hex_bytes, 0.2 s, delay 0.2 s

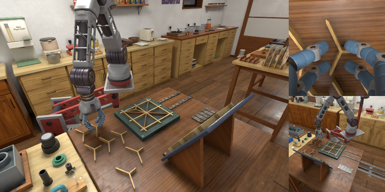R -257 496 589, -1 100 1, 79 0 61, 22, tips 18 -19 146, 18 19 146, -18 19 147, -18 -19 146. Base. Camera 1335, -1 50 86, 100 2 0

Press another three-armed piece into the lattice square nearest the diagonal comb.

8027FD85B800800800DA78008278018007D88018007C47FD800821800800800800
